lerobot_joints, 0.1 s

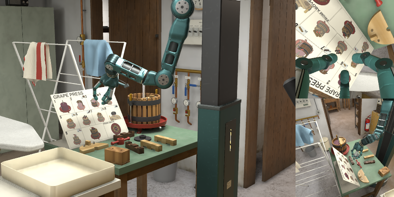R joints -26 8 106 -46 -96 -80, 504 100 237, 46 9 -89, -22 97 -2, 33, tips 0 -25 152, 22 12 152, -21 12 152. Torso joints 842. Base. Camera -900 1703 621, 56 -81 -18, -82 -57 0
{"j1.pos": -26.2, "j2.pos": 8.5, "j3.pos": 105.9, "j4.pos": -46.3, "j5.pos": -95.5, "j6.pos": -79.5, "grip.pos": 22, "thumb_x.pos": 0.0, "thumb_y.pos": -25.0, "thumb_z.pos": 152.0, "index_x.pos": 21.6, "index_y.pos": 12.5, "index_z.pos": 152.1, "middle_x.pos": -21.3, "middle_y.pos": 12.3, "middle_z.pos": 152.2, "t1.pos": 841.8, "forward.pos": 0.0, "left.pos": 0.0, "turn_left.pos": 0.0}

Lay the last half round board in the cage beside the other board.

{"j1.pos": -28.7, "j2.pos": 20.4, "j3.pos": 93.4, "j4.pos": -42.3, "j5.pos": -103.4, "j6.pos": -89.3, "grip.pos": 22, "thumb_x.pos": 0.0, "thumb_y.pos": -24.8, "thumb_z.pos": 151.4, "index_x.pos": 21.4, "index_y.pos": 12.2, "index_z.pos": 151.7, "middle_x.pos": -21.4, "middle_y.pos": 12.6, "middle_z.pos": 152.3, "t1.pos": 841.8, "forward.pos": -0.1, "left.pos": 0.0, "turn_left.pos": 0.0}
